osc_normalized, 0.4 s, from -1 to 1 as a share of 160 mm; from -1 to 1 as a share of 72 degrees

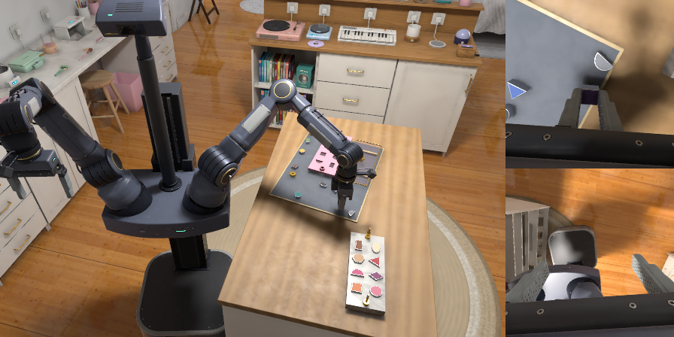R 396 -203 1284, 0 0 -100, 0 -100 0, 110. L 115 642 932, 0 0 -100, 99 -12 0, 21. Base. Camera 1144 317 1983, -76 1 -65, 2 100 -1

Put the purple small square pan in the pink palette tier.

[-0.001, -0.001, 0.000, 0.000, 0.000, 0.000, -1.00, -0.529, -0.021, 0.140, 0.001, 0.003, -0.076, 0.99, 0.000, 0.000, 0.000]
